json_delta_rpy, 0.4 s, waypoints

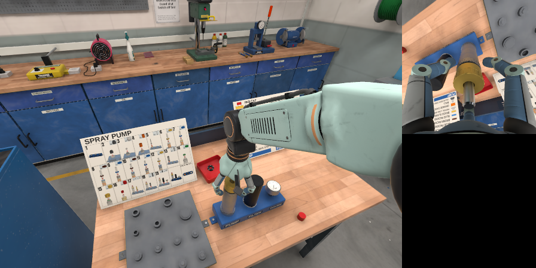R 410 125 174, 1 0 -100, 55 84 1, 59, tips 0 -37 147, 33 19 147, -32 19 146. Base. Camera 62 213 669, 78 2 -62, 3 -100 0

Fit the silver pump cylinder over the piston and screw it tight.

{"arm": {"position": {"x": -0.4, "y": -0.5, "z": 0.7}, "rotation": {"roll": -0.6, "pitch": 0.2, "yaw": 51.2}, "grip": 0.42, "thumb": {"thumb_x": 0.0, "thumb_y": 0.0, "thumb_z": 0.1}, "index": {"index_x": 0.0, "index_y": 0.1, "index_z": -0.1}, "middle": {"middle_x": -0.8, "middle_y": 0.6, "middle_z": 0.0}}, "base": {"forward": 0.6, "left": -0.1, "turn_left": 0.0}}
